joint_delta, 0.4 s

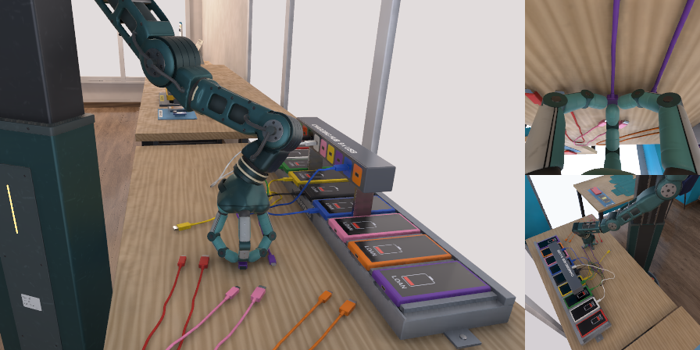R joints 105 39 36 -19 -104 0, -113 -435 6, -33 -13 -93, -11 -98 18, 8, tips 0 -17 137, 15 9 137, -1 1 132. Torso joints 758. Base. Camera -693 -624 412, 90 25 -36, 28 -96 4

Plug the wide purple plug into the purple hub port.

R500501495500504502508t500496500i503502500m495503501 B500500500
